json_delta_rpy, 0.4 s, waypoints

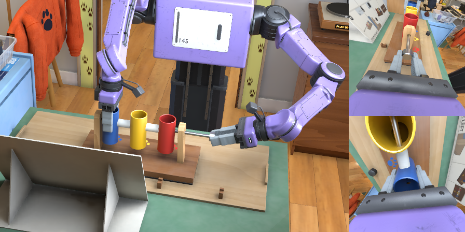R 558 -224 128, 0 -1 -100, 100 -5 0, 48. L 572 95 132, -4 -93 -38, -100 5 0, 27. Base. Camera 1998 94 1066, -85 -7 -52, -13 99 7

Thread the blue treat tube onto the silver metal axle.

{"right": {"position": {"x": -0.1, "y": 1.4, "z": -0.1}, "rotation": {"roll": 0.4, "pitch": -0.3, "yaw": 0.0}, "grip": 0.42}, "left": {"position": {"x": -1.5, "y": -29.9, "z": -1.1}, "rotation": {"roll": 0.1, "pitch": 0.0, "yaw": 0.0}, "grip": 0.18}, "base": {"forward": 0.1, "left": 0.0, "turn_left": 0.0}}
